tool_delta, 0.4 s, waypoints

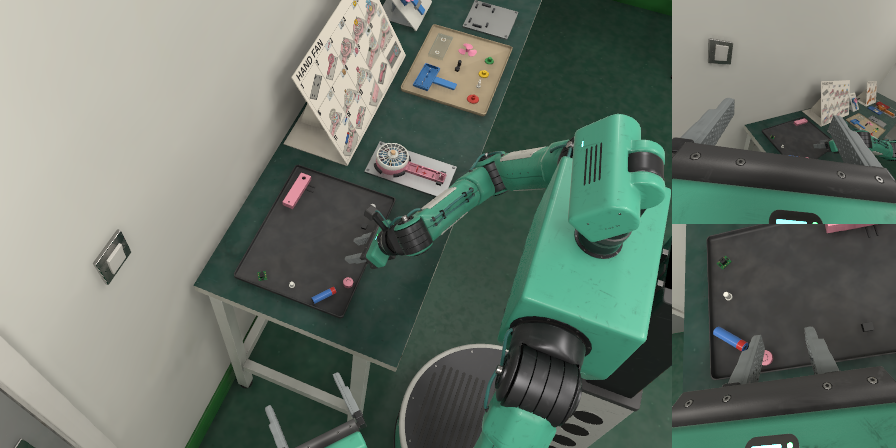R 63 1420 836, -60 75 26, 39 0 92, 47. L -38 1051 341, -41 7 91, 90 -13 41, 110. Base. Camera 1526, 1 84 54, 100 -1 0

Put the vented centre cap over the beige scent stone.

R470456527503501498500 L500500500500500500500 B500500500
